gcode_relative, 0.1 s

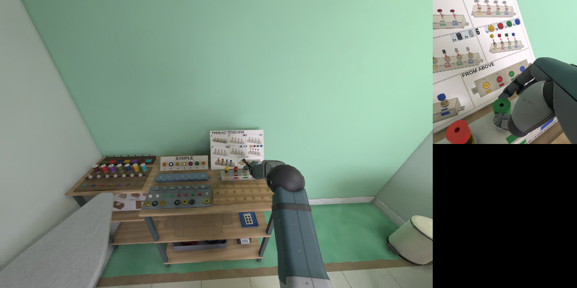R 825 41 91, 49 52 -69, 73 -69 0, 9, tips 8 32 122, 16 65 126, 6 45 62. Camera 30 180 764, 85 7 -52, 8 -100 0

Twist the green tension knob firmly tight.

G91 G1 X0.0 Y0.1 Z0.0 A0.0 B0.0 C0.0 S0.0
